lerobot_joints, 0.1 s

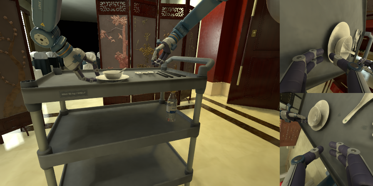R joints 106 -16 45 55 -66 43, 655 93 990, -11 70 -71, 54 -56 -63, 14, tips 0 -16 145, 12 15 146, -12 15 146. L joints 110 39 60 39 -59 56, 637 400 929, 34 -62 -71, 34 -62 71, 13, tips 0 16 146, 12 -15 147, -12 -15 147. Torso joints 786. Camera -29 398 1040, 91 -30 -29, -31 -95 1
{"right_j1.pos": 105.5, "right_j2.pos": -15.8, "right_j3.pos": 45.2, "right_j4.pos": 55.0, "right_j5.pos": -65.7, "right_j6.pos": 43.0, "right_grip.pos": 11, "right_thumb_x.pos": 0.0, "right_thumb_y.pos": -16.0, "right_thumb_z.pos": 145.4, "right_index_x.pos": 11.5, "right_index_y.pos": 14.7, "right_index_z.pos": 146.5, "right_middle_x.pos": -11.5, "right_middle_y.pos": 14.7, "right_middle_z.pos": 146.5, "left_j1.pos": 109.5, "left_j2.pos": 39.1, "left_j3.pos": 60.1, "left_j4.pos": 39.3, "left_j5.pos": -58.7, "left_j6.pos": 56.5, "left_grip.pos": 10, "left_thumb_x.pos": 0.0, "left_thumb_y.pos": 15.5, "left_thumb_z.pos": 145.6, "left_index_x.pos": 11.5, "left_index_y.pos": -14.8, "left_index_z.pos": 146.6, "left_middle_x.pos": -11.5, "left_middle_y.pos": -14.8, "left_middle_z.pos": 146.6, "t1.pos": 785.8}

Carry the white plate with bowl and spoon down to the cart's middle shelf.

{"right_j1.pos": 104.8, "right_j2.pos": -16.7, "right_j3.pos": 45.5, "right_j4.pos": 57.2, "right_j5.pos": -62.7, "right_j6.pos": 49.1, "right_grip.pos": 11, "right_thumb_x.pos": 0.0, "right_thumb_y.pos": -16.1, "right_thumb_z.pos": 145.9, "right_index_x.pos": 11.5, "right_index_y.pos": 15.1, "right_index_z.pos": 146.6, "right_middle_x.pos": -11.5, "right_middle_y.pos": 15.1, "right_middle_z.pos": 146.6, "left_j1.pos": 105.8, "left_j2.pos": 36.5, "left_j3.pos": 56.7, "left_j4.pos": 43.2, "left_j5.pos": -59.5, "left_j6.pos": 56.2, "left_grip.pos": 10, "left_thumb_x.pos": 0.0, "left_thumb_y.pos": 14.5, "left_thumb_z.pos": 145.6, "left_index_x.pos": 11.5, "left_index_y.pos": -13.8, "left_index_z.pos": 146.6, "left_middle_x.pos": -11.5, "left_middle_y.pos": -13.8, "left_middle_z.pos": 146.6, "t1.pos": 785.8}
